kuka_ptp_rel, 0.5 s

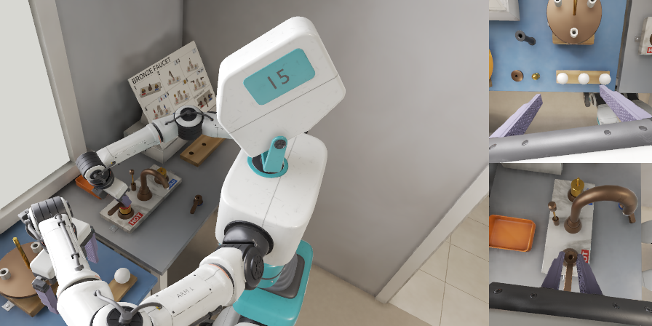R joints 90 -13 -106 45 -87 99 -22, 509 -12 97, -6 -37 -93, -98 19 -1, 27. L joints -32 121 35 111 114 -80 37, 404 339 231, 0 0 -100, 0 -100 0, 128. Torso joints 355. Base. Camera -2 648 1087, 14 -71 -69, -94 -32 14

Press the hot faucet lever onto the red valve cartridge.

R: PTP_REL {A1 -1.49, A2 -0.22, A3 -0.71, A4 -1.13, A5 -0.62, A6 -1.15, A7 -0.58}
R: GRIP(0.0)
L: PTP_REL {A1 -0.34, A2 0.40, A3 0.15, A4 -0.49, A5 0.25, A6 0.02, A7 -0.20}
SET_torso({t1 -1.0})
